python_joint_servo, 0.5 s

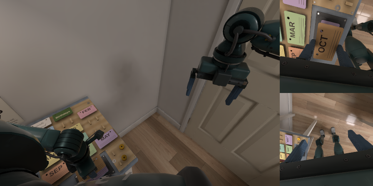R joints 97 25 -86 93 -83 97 -111, 464 -74 336, 0 0 -100, 0 -100 0, 110. L joints 23 77 -73 141 -139 72 41, 199 267 76, 1 0 -100, -49 -87 0, 57. Torso joints 499. Base. Head 20 43. Camera 107 28 628, 69 25 -68, 34 -94 0
right.servo_j([1.689, 0.442, -1.493, 1.629, -1.456, 1.693, -1.944])
right.gripper.move(0.110)
left.servo_j([0.394, 1.343, -1.274, 2.467, -2.426, 1.260, 0.714])
left.gripper.move(0.057)
torso.move(0.499)
base.move(0.000, 0.000, 0.000)
head.move(0.352, 0.751)

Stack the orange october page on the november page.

left.servo_j([0.381, 1.325, -1.281, 2.451, -2.446, 1.257, 0.718])
left.gripper.move(0.049)
head.move(0.349, 0.750)
